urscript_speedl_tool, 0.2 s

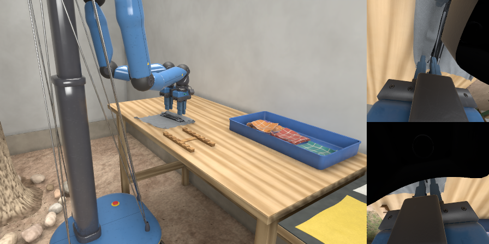R -4 426 1408, -1 100 1, 72 0 70, 14. L -79 426 1503, 0 100 -1, -73 0 -69, 14. Base. Camera 478, 0 32 95, 100 -1 0

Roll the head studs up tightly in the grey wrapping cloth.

speedl(in_tool([0.007, 0.058, 0.000, 0.00, 0.00, 0.06]), a=5) # right
rq_move(216) # right
speedl(in_tool([0.026, -0.062, 0.001, -0.01, 0.01, 0.01]), a=5) # left
rq_move(217) # left
set_base([0.000, 0.000, 0.00])
